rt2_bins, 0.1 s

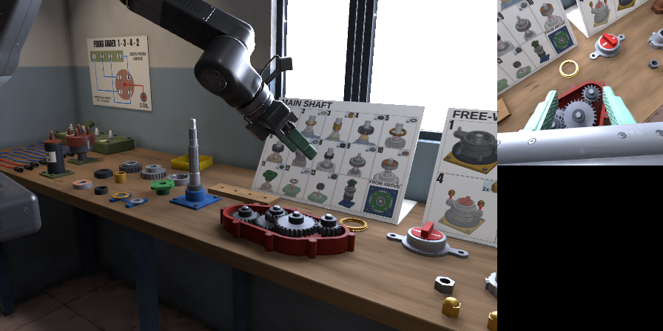R 528 -532 207, 65 -31 -70, -43 -90 0, 60. Base. Camera -81 -975 372, 70 67 -26, 69 -72 0

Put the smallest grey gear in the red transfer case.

1 128 128 128 128 128 128 117 128 128 128
